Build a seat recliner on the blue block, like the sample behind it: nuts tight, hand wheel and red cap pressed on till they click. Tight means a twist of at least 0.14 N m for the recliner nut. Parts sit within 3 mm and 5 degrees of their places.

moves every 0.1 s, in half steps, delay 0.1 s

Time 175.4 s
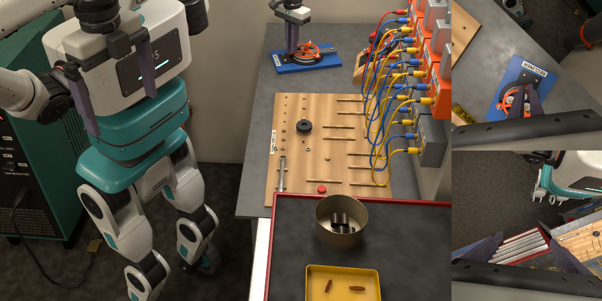C541 R444629425500600500564500577128e376591415 L545726639500600500442500581012e471653637

L501500498500614500500e500496500
L501500498500614500500
L501500498500614500500
L501500498500612500500e500500500
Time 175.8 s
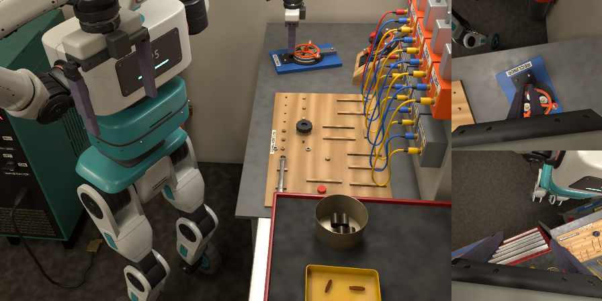C541 R444629425500600500564500577128e376590414 L545726639500600500525500597012e471652637

L501500498500612500500
L501500498500614500500
L501500498498614499500e500498500
L501500498498614499500
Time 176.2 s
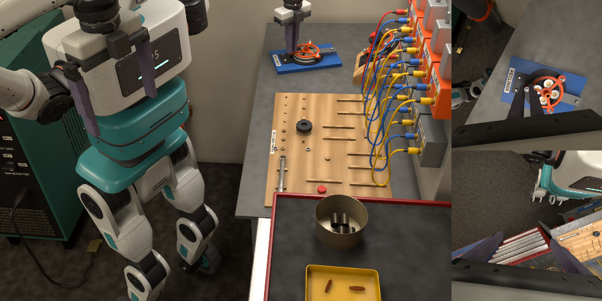C541 R444629425500600500564500577128e376591414 L545726639499600500590500543012e471650637

L501500498500614500500
L501500498500612500500e500502500
L501500498500612500500
L501500498498614499500
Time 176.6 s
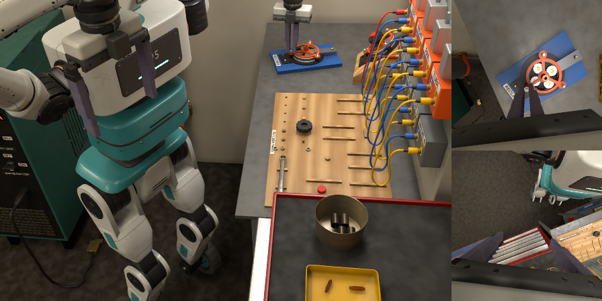C541 R444629425500600500564500577128e376591414 L545727639500600500591500459012e471650637

L501500498498614499500e500500500
L501500498500606500500
L501500498500566500500
hold
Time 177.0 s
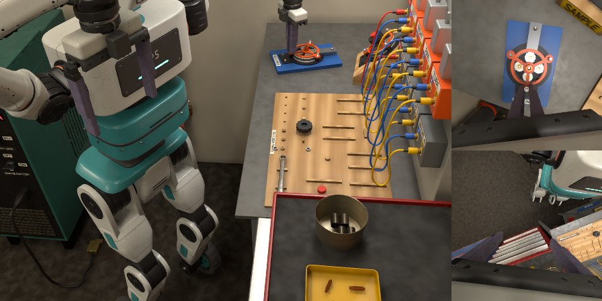C541 R444629425500600500564500577128e376591415 L545727639500600500531500405012e471649637

hold
hold
L501500498500500500510
L501500498500500500509
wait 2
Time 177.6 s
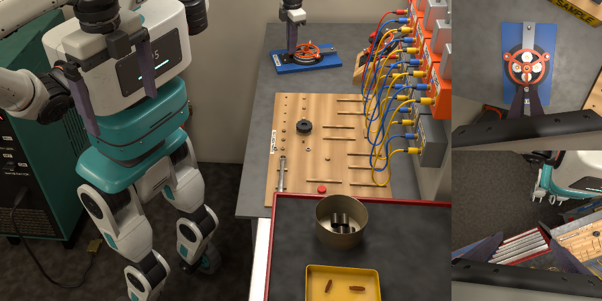C541 R444629425500600500564500577128e376591415 L546727639500600500530500404022e471649637

hold
hold
L499502502500472500500
L499500502500426500500e500504500
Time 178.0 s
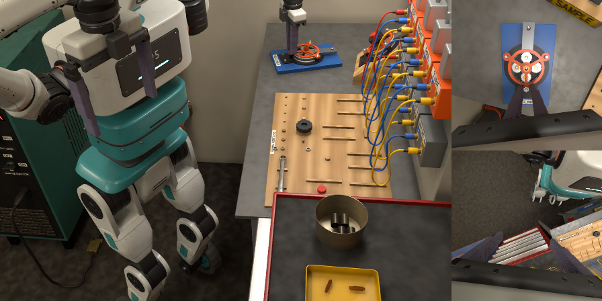C541 R444629425500600500564500577128e376591415 L546727639500600500533500405021e471649637

L499500502500396500500
L499500502500388500500e500506500
L500500500500388500500
L500500500500388500500
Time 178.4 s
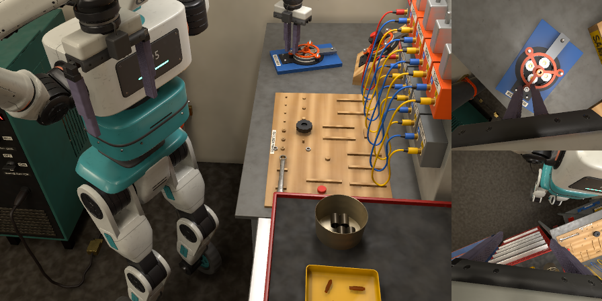C541 R444629425500600500564500577128e376591415 L545727639500600500589500455021e471650637

L500500500500386500500e496506499
L500500500500386500500
L500500500500386500500
L500500500500388500500e500504500
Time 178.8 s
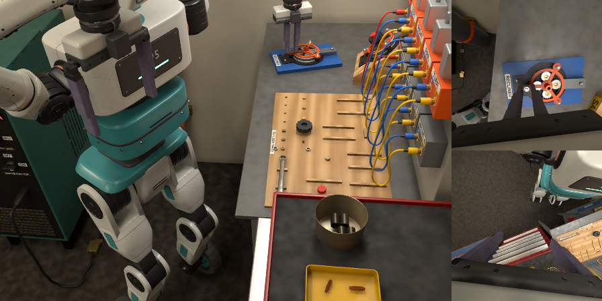C541 R444629425500600500564500577128e376590415 L545727639500600500595500530021e471651637

L500500500500388500500
L500500500500386500500e500504500
L500500500500386500500
L500500500500388500500e503508499
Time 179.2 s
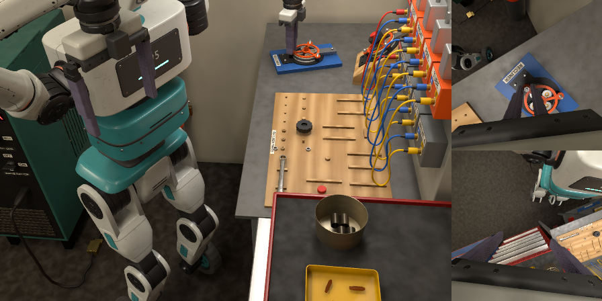C541 R444629425500600500564500577128e376591415 L545727639500600500539500592021e471651637

L500500500500388500500
L500500500500386500500
L500500500500386500500e498510499
L501500498498386499500
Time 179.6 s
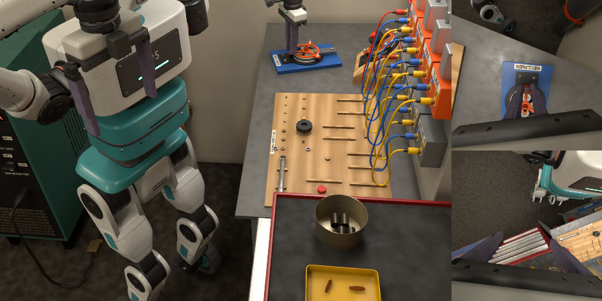C541 R444629425500600500564500577128e376591415 L545727639500600501454499589021e471652637

L500500500498386499500
L500500500500388500500
L500500500500388500500e503508499
L500500500500386500500
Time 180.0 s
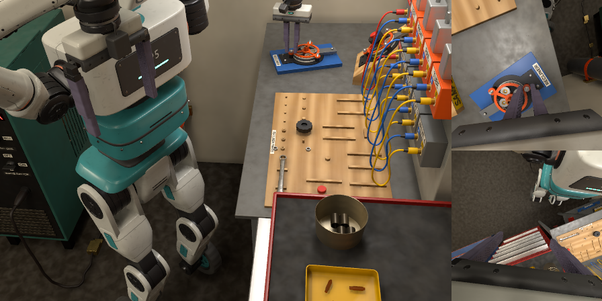C541 R444629425500600500564500577128e376591414 L545727639500600500401500512021e471654637

L500500500500386500500
L500500500500388500500e498510499
L500500500500414500479
L500500500500458500500
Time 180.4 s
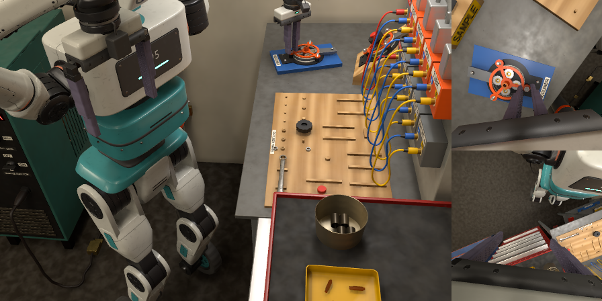C541 R444629425500600500564500577128e376591415 L545727639500600500420500440021e471655637

hold
hold
hold
hold
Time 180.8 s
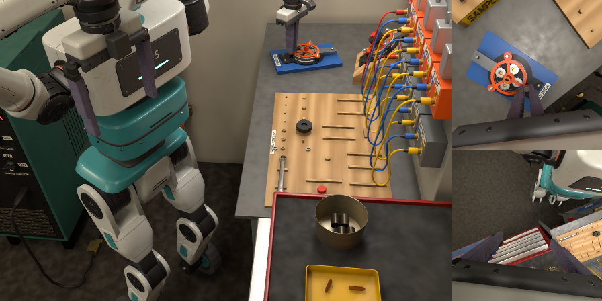C541 R444629425500600500564500577128e376591415 L545727639500600500433500426012e471655637

L500500500500526500500
L500500500500572500500
L500500500500604500500e497496501
L500500500500612500500
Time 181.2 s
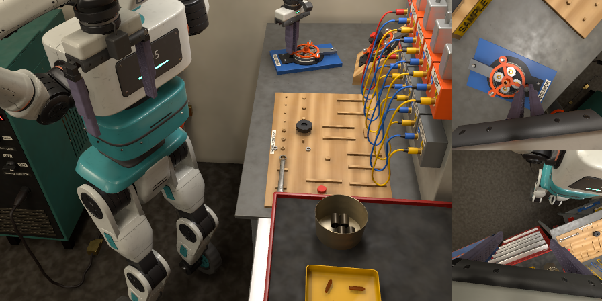C541 R444629425500600500564500577128e376591415 L545727639500600500416500446012e471654637

L500500500500614500500
L500500500500614500500e500498500
L500500500500612500500
L500500500500612500500
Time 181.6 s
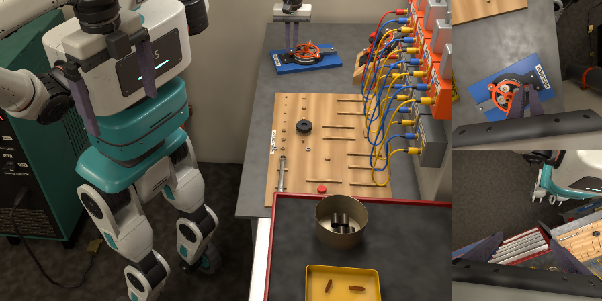C541 R444629425500600500564500577128e376591415 L545727639500600500404500529012e470654637

L500500500500614500500e504496501
L501500498500614500500
L501500498500614500500
L501500498502614501500e500496500
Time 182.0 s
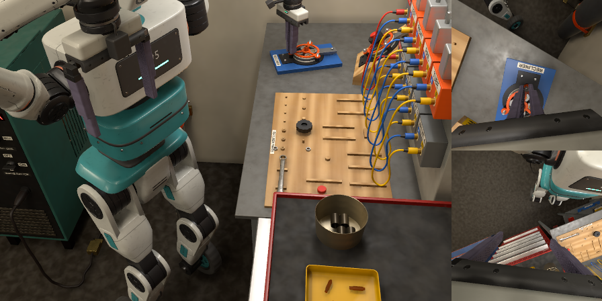C541 R444629425500600500564500577128e376591415 L545727639500600500471500596012e470652637

L501500498502612501500
L501500498500612500500
L501500498500614500500e500498500
L501500498500614500500
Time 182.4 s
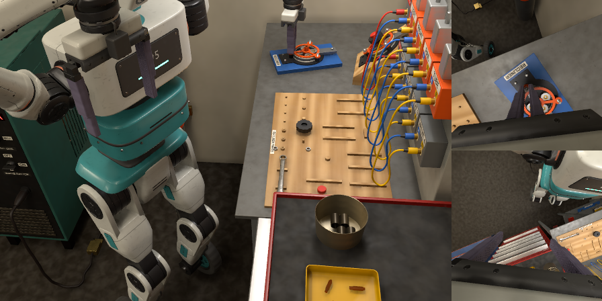C541 R444629425500600500564500577128e376591415 L545727639500600500545500589012e471651637

L501500498500614500500
L501500498500614500500e500500500
L501500498500614500500
L501500498500612500500
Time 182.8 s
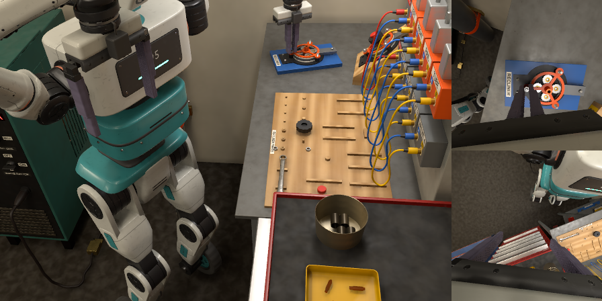C541 R444629425500600500564500577128e376591415 L545727639500600501597500522012e471650637

L501500498500612500500e500500500
L501500498499614502500
L501500498499614502500
L501500498500614500500e500500500
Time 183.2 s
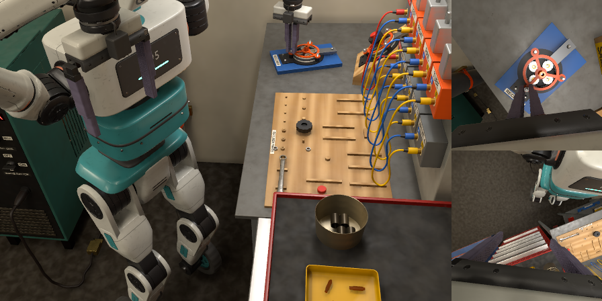C541 R444629425500600500564500577128e376591415 L545727639500600500580500440012e471650637

L501500498498588499500
L501500498498540499500
hold
L501500498500500500500
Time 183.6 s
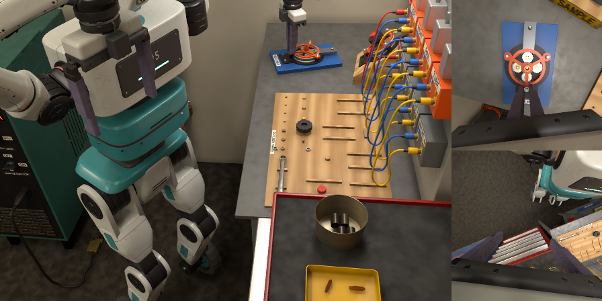C541 R444629425500600500564500577128e376591415 L545727639500600500530500405012e471649637

hold
L501500498500500500510
L501500498500500500509
hold
hold
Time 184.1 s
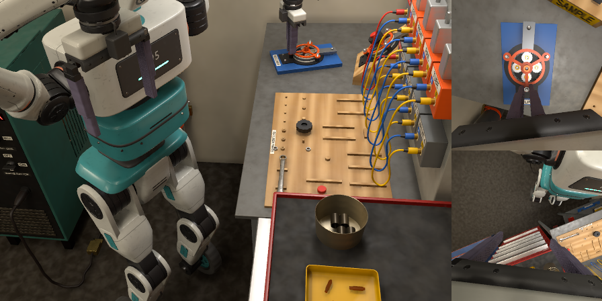C541 R444629425500600500564500577128e376591415 L546727639500600500529500404022e471649637

hold
hold
L499500502500472500500
L499500502500426500500
L499500502500396500500e496508499
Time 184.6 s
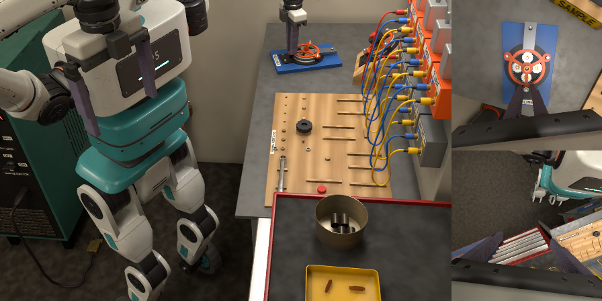C541 R444629425500600500564500577128e376591415 L546727639500600500538500407021e471649637

L499500502500388500500
L500502500500388500500
L500500500500388500500e500504500
L500500500500386500500
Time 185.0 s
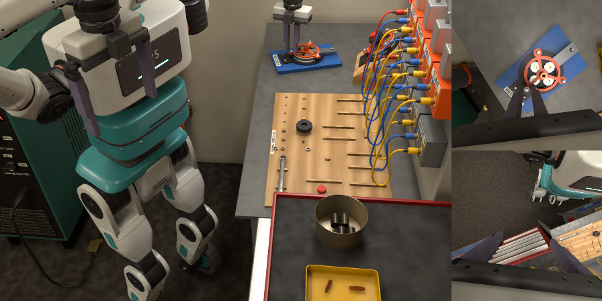C541 R444629425500600500564500577128e376591414 L545727639500600500597500475021e471650637

L500500500500386500500
L500500500500386500500e500502500
L500500500500386500500
L500500500500388500500e503508499
